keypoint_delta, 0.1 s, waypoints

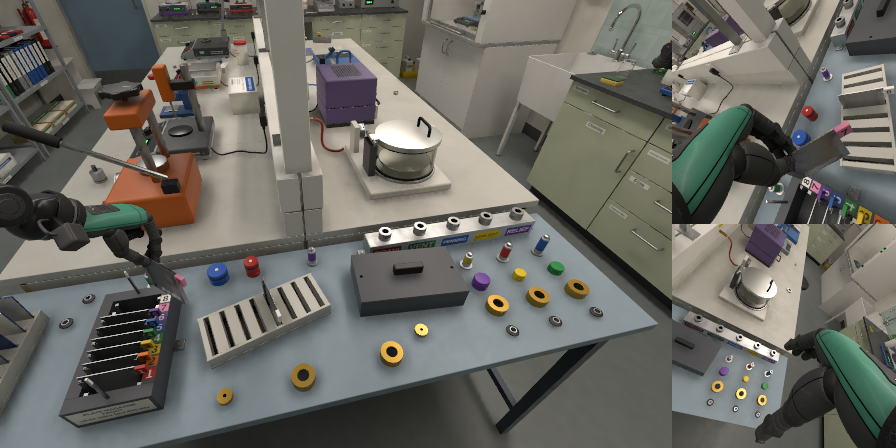R 399 100 358, 0 100 0, -4 0 100, 96, tips 15 -12 123, 21 106 124, 4 106 125, -13 107 122, -28 104 102. L -331 414 383, 2 100 3, -48 4 -88, 0, tips 15 -41 124, 23 -53 125, 5 -53 124, -10 -41 57, -21 -40 52. Base. Head -2 41. Camera 648, 0 66 75, 100 0 0

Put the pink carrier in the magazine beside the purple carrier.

R501500500500501501500501501 L472499499503501501498501503t502482492i498510496m500507496r500499499l500499499 B500500500
